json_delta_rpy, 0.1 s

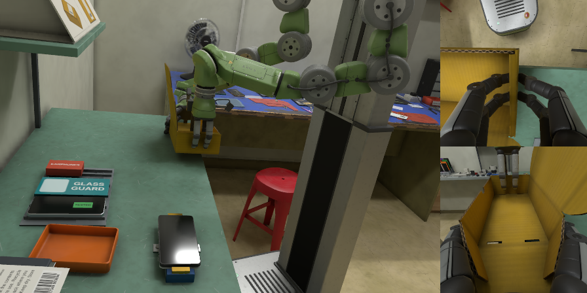R 378 -249 869, 26 92 -29, 96 -27 0, 126, tips 18 -79 144, 18 77 145, -18 78 145, -18 -78 144. L 420 -53 898, 0 0 -100, 25 97 0, 2, tips 18 12 143, 18 -7 143, -18 -6 142, -18 12 143. Base. Camera 869 925 1336, -44 -82 -38, -90 42 13

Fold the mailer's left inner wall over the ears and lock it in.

{"left": {"position": {"x": 1.2, "y": -0.9, "z": -4.4}, "grip": 0.00}}
